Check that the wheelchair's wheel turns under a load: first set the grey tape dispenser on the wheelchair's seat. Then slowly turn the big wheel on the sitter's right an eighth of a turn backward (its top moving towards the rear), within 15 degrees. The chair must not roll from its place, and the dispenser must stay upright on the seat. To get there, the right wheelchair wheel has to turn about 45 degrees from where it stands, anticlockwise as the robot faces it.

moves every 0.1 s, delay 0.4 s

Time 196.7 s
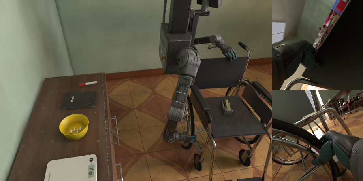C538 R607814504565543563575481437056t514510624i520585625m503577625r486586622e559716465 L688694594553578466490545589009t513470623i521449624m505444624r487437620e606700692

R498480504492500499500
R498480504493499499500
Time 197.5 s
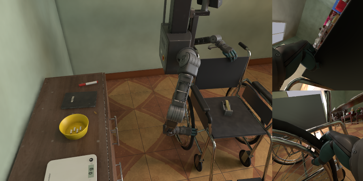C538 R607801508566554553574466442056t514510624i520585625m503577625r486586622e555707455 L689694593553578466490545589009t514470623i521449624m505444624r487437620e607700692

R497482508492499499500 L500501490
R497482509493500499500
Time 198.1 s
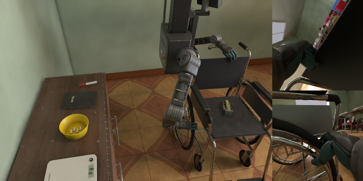C538 R606794513566560545574457448056t514510624i519585625m503577625r486586622e553704453 L689694593553578466490545589009t513470623i521449624m505444624r487437620e607700692

R496483511493500499500 Lr501503499
R496484511493500500500
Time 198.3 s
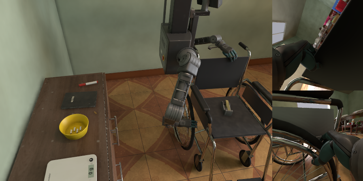C538 R606791515567561542573455449056t514510624i520585625m503577625r486586622e552703453 L689694593553578466490545589009t513470623i521449624m505444624r487437620e607700692

R496484512493500500500 L500500491
R496485512493500499500
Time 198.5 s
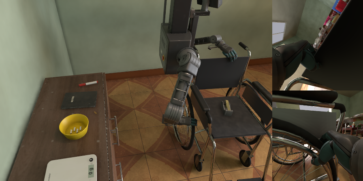C538 R606788517567563539573452452056t515510624i520585625m503577625r487586621e552702453 L689694593553578466490545589009t512470623i518449624m505444623r487438621e607700692

R495485512492500499500
R495485513493499500500 L499500490
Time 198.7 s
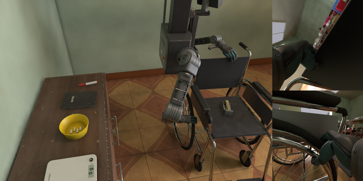C538 R606786519568564536573449454056t515510624i520585625m504577625r487586621e551702453 L689694593553578466490545589009t511471623i517449624m505445623r487438621e607700692

R495485514493499500500 L499500490
R495485513493500499500e496504507
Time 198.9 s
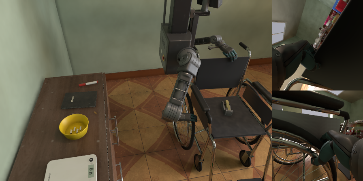C538 R606784521568566533573447457056t515510624i520585625m504577625r487586621e550702454 L689694593553578466490545589009t511471623i517449623m505445623r488438620e607700692

R494486513493500499500
R494487512494499500500
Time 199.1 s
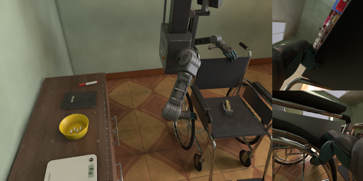C538 R606782523568567529572444459056t515510624i520585625m504577625r487586621e548702454 L689694593553578466490545589009t511471623i517449623m505445623r488438620e607700692

R494490509495499500500t502537492
R495493503498500500500 L497500493
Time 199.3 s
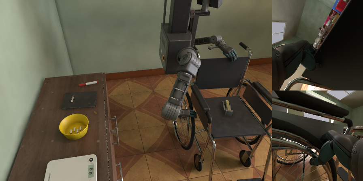C538 R606780526568568527572442462056t515510624i520585625m504577625r487586621e547702455 L689694593554578466490545589009t511471623i517450623m505445623r488439620e607700692

R495497498500500500500 L497500496
R495499494502500500500 L496500499
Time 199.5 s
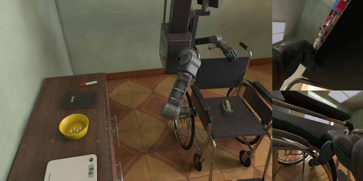C538 R605777529569569523572439465056t516510624i520585625m504577625r487586621e547703457 L689694593554578466490545589009t511471623i517450623m505445623r488439620e607700692

R495500493502500501500 L496500501
R495500493501500501500 L496500501t508467486i503518491m500508496r500504499
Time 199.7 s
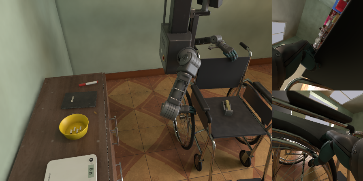C538 R605777530569569521572439467056t516510624i520585625m504577625r487586621e546703457 L689694593554577466490545589009t511471623i517450623m505445623r488439620e607700692

hold
Lt507470487i502521490m500510495r500506498
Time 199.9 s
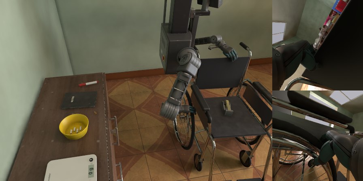C538 R605777530569569521572439467056t516510624i520584625m504577625r487586621e546704457 L689694593554577466490546588009t511470623i517449624m505445623r488438620e607700692

R495498499
R496496500500500500500t500538491 L497501500500500500500
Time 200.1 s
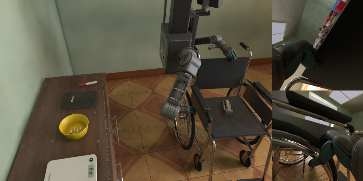C538 R605777529569569523572439466056t516510624i521584625m504577625r487586621e546703457 L689694593553577465491546588008t511468623i517447624m505442624r488436621e606700693

hold
hold
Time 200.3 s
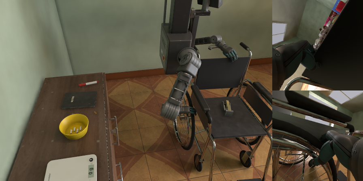C538 R605777529569569523572439466056t517510624i521584625m504577625r488586621e546703457 L689694593553577465491546588008t511467623i518446625m505442625r488436621e606700693

hold
hold
